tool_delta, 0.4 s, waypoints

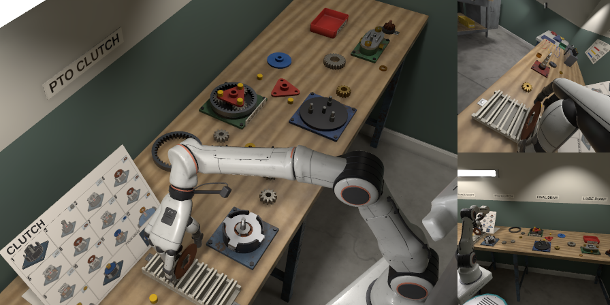R -120 1179 705, 14 99 -2, -53 5 -85, 67, tips 21 6 177, 21 127 178, 9 62 96, -14 58 86, -30 57 77. Base. Camera 1275, 0 73 68, 100 0 0

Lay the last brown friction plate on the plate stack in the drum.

R505426464500500500485t500505500i500494500m500501498r500500499l500500499 B500499500
